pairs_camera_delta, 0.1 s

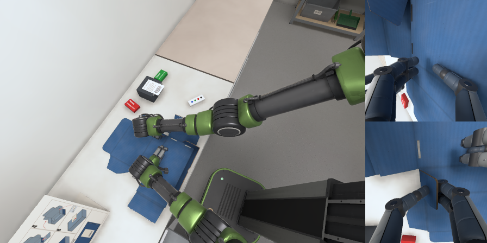R -117 61 917, 7 44 90, -43 82 -37, 0, tips 0 -1 142, 12 12 148, -12 10 148. L -102 164 891, 35 -34 87, -28 85 44, 25, tips 0 21 146, 12 -22 147, -12 -21 147. Base. Camera 903, -4 -42 -91

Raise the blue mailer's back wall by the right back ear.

R: position x=-2 y=-1 z=+1 rotation rx=-0.1 ry=+0.3 rz=+0.0 thumb thumb_x=+0 thumb_y=+15 thumb_z=-8 index index_x=+0 index_y=-20 index_z=-10 middle middle_x=+0 middle_y=-21 middle_z=-10 | L: position x=+1 y=-5 z=-10 rotation rx=+0.7 ry=+0.7 rz=-0.4 grip=+18 thumb thumb_x=+0 thumb_y=+18 thumb_z=+3 index index_x=+0 index_y=+0 index_z=+0 middle middle_x=+0 middle_y=+0 middle_z=+0 | base forward=+0 left=+0 turn_left=+0.0
